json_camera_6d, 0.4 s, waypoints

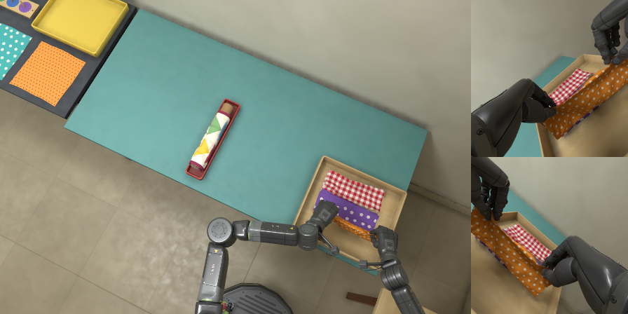R 530 292 1465, -2 -2 100, 18 -98 -2, 0, tips 16 33 124, 22 47 125, 4 47 126, -13 47 122, -28 49 109. L 366 216 1484, 23 9 97, -60 80 7, 0, tips 15 -41 125, 22 -54 127, 4 -51 126, -12 -47 122, -28 -49 110. Base. Camera 1626, 1 -28 -96
{"right": {"position": [0.530, 0.292, 1.465], "rotation": [-0.983, -0.181, -0.025, 0.182, -0.983, -0.020], "gripper": 0.000, "thumb": [0.016, 0.033, 0.124], "index": [0.022, 0.047, 0.125], "middle": [0.004, 0.047, 0.126], "ring": [-0.013, 0.047, 0.122], "little": [-0.028, 0.049, 0.109]}, "left": {"position": [0.366, 0.216, 1.484], "rotation": [0.766, 0.600, -0.232, -0.602, 0.796, 0.069], "gripper": 0.000, "thumb": [0.015, -0.041, 0.125], "index": [0.022, -0.054, 0.127], "middle": [0.004, -0.051, 0.126], "ring": [-0.012, -0.047, 0.122], "little": [-0.028, -0.049, 0.110]}, "base": [0.000, 0.000, 0.000]}

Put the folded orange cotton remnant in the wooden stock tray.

{"right": {"position": [0.534, 0.287, 1.479], "rotation": [-0.985, -0.172, -0.011, 0.173, -0.978, -0.120], "gripper": 0.000, "thumb": [0.016, 0.049, 0.119], "index": [0.020, 0.039, 0.121], "middle": [0.005, 0.043, 0.123], "ring": [-0.013, 0.047, 0.122], "little": [-0.028, 0.050, 0.109]}, "left": {"position": [0.370, 0.210, 1.499], "rotation": [0.762, 0.607, -0.227, -0.581, 0.795, 0.175], "gripper": 0.001, "thumb": [0.016, -0.059, 0.119], "index": [0.020, -0.042, 0.122], "middle": [0.004, -0.047, 0.123], "ring": [-0.012, -0.047, 0.122], "little": [-0.028, -0.049, 0.110]}, "base": [0.000, 0.000, 0.000]}
